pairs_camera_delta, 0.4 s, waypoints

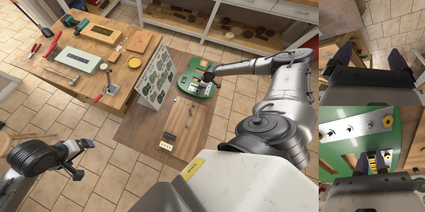R 330 -156 842, 0 34 94, -40 86 -32, 23. L -338 199 452, 0 34 94, -75 62 -23, 94. Base. Camera 808, 0 -34 -94

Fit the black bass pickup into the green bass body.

R: position x=-38 y=+43 z=-44 grip=+27 | L: position x=+0 y=+0 z=+0 | base forward=+0 left=+0 turn_left=+0.0
